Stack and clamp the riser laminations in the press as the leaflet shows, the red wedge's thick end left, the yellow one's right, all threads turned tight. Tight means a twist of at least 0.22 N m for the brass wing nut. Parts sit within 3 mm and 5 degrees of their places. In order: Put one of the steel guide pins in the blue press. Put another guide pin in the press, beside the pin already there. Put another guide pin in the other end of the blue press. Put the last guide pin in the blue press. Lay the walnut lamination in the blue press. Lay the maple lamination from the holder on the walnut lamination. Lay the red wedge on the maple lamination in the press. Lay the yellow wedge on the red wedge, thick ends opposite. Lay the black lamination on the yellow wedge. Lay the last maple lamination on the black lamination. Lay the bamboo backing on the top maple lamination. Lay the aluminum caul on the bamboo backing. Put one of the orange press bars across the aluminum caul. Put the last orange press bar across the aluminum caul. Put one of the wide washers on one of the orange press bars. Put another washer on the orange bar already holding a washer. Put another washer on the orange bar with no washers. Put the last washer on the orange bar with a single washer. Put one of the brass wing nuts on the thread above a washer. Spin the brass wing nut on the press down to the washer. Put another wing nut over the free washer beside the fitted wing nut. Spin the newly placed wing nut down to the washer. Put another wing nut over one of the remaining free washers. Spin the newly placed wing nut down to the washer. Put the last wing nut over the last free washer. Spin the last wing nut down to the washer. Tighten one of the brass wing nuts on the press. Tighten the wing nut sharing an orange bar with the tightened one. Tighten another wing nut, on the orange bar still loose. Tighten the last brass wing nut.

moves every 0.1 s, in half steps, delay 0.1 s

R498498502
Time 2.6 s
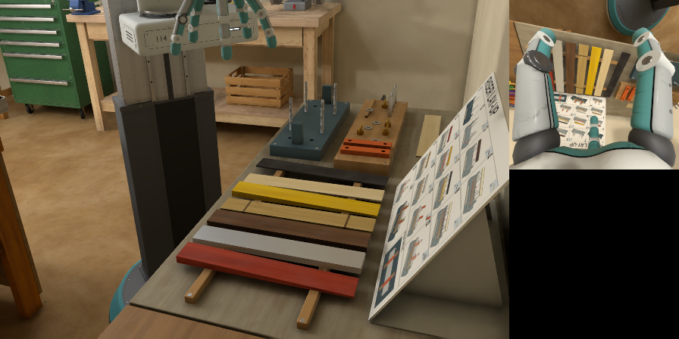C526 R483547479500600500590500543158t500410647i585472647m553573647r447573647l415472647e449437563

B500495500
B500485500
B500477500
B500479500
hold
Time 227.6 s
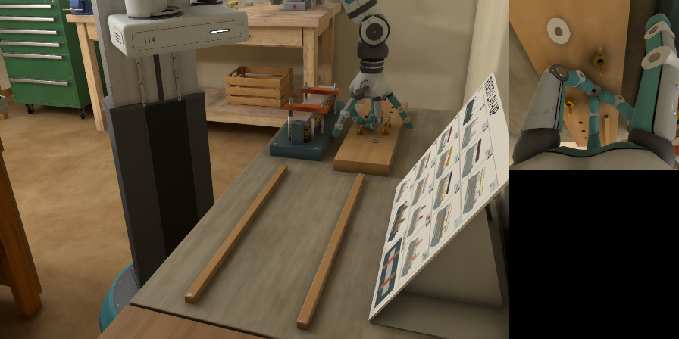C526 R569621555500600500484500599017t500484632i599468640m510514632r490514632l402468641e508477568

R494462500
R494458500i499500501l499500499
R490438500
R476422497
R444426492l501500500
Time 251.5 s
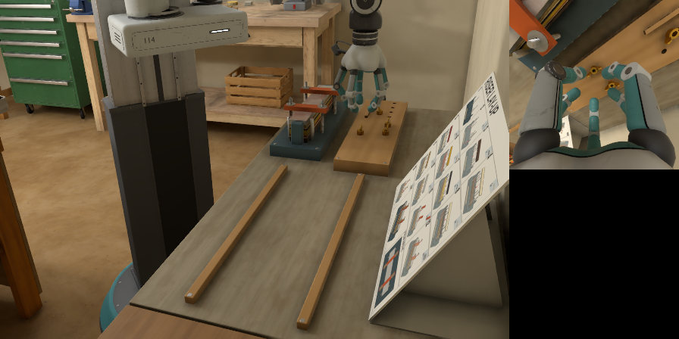C526 R562604546500600500594500465049t500467647i531490646m519526646r481526646l469490646e497464564

R496526502
R496512500
hold
hold
hold
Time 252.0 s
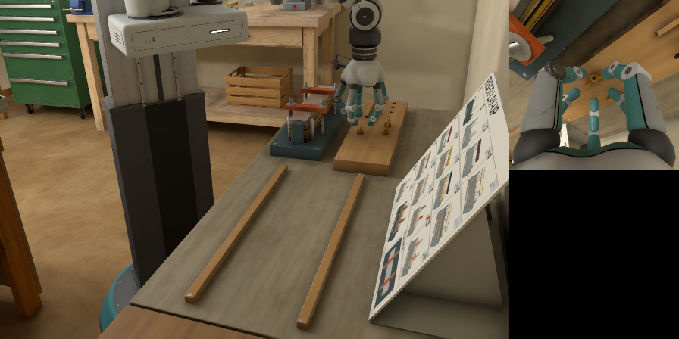C526 R562611545500600500594500465049t500467647i531490646m519526646r481526646l469490646e500468563

hold
R496502502t500504500i497501500m498498500r502498500l502501500
R496508502t500502499i498500499m498498499
R494514504t500506498i493502498m495493498r505494498l507502498
R494516502t500501500i499500500m499498500r501499500l501500500
R496520502500502498500t500501500i499500500m499499500r501499500l502500500
R498522500t500504499i494502498m497496498r503495498l506502498
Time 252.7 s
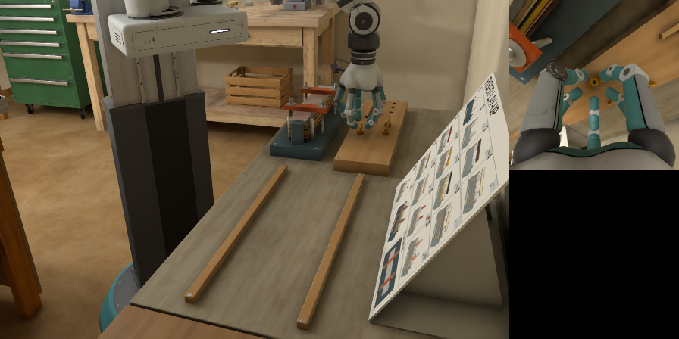C526 R561615546500600500594500465039t500472646i527491645m516522646r484523646l473491646e502471562

R496520502t500499500i501500500m500501500r499500500l499500500
R496514502t500503499i496501499m497496499r503496499l504502499
R498508500t500497501i503499502m502503502r498503502l497499502
hold
Rt500498501
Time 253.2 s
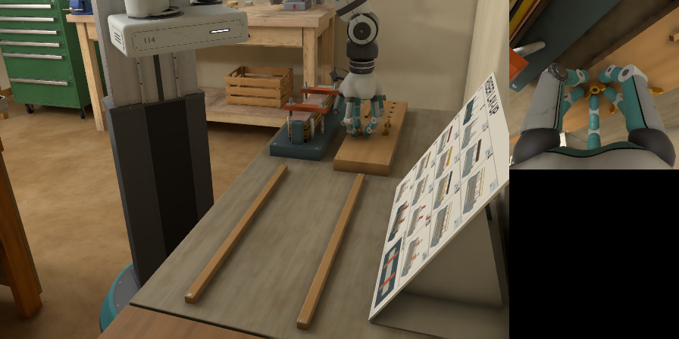C526 R561619546501600500593500464037t500473646i525492645m515521646r485521646l475492646e504473562

R498496502t500500501i500500501m500499501r500499501l500500501
Rt500504500i496501500m497496500r503496500l504501500
hold
Rt500505500i495502500m497495500r504495500l505502500
Rt500504500i496502500m497496500r503496500l505502500
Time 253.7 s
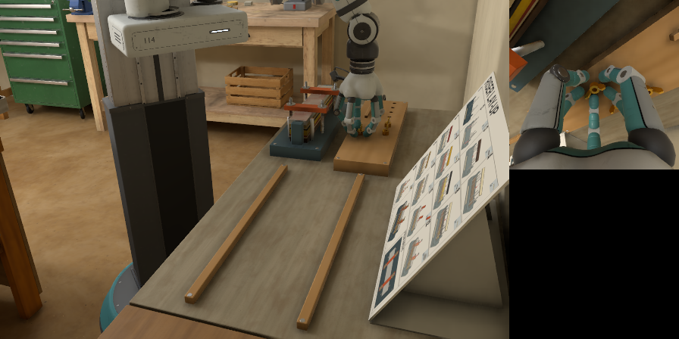C526 R561619546501600500593500464033t500475646i524492646m514519647r486519647l477492646e504473562

Rt500504500i496502500m497496500r503496500l505502500
Rt500505500i495502500m497496500r503495500l505502500
Rt500504500i495501500m497496500r503495500l505502500
Rt500504500i495501500m497496500r503495500l505502500
Rt500504500m496495499r501499499l506502499
